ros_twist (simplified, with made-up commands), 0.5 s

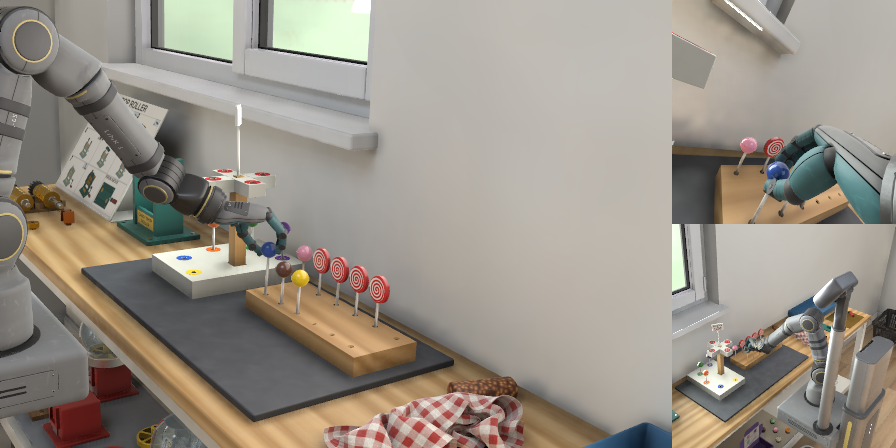R 525 7 129, 49 3 -87, 67 -66 35, 21, tips 13 22 105, 17 56 105, 3 55 106. Base. Camera -175 -1154 546, 56 78 -26, 82 -57 5

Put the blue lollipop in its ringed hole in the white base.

twist: {linear: {x: -0.087, y: 0.146, z: 0.123}, angular: {x: 0.00, y: -0.01, z: 0.02}}
gripper: {position: 0.006}
thumb: {thumb_x: 0.000, thumb_y: 0.000, thumb_z: 0.000}
index: {index_x: 0.000, index_y: 0.000, index_z: 0.000}
middle: {middle_x: 0.000, middle_y: 0.000, middle_z: 0.000}
cmd_vel: {linear: {x: 0.000, y: 0.000}, angular: {z: 0.000}}
